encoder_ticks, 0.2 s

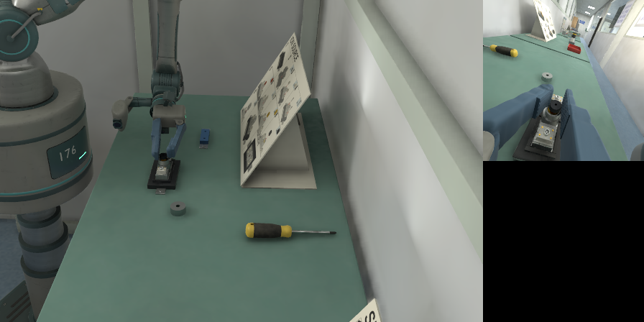R joints -48 57 127 -71 68 4, 388 69 895, 42 -84 -34, -89 -45 1, 19. Torso joints 246. Camera 1051 -894 1601, -35 77 -53, 90 43 3
1507,2700,3495,1243,2826,2095,19,246

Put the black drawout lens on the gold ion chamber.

1505,2708,3490,1242,2824,2099,14,246
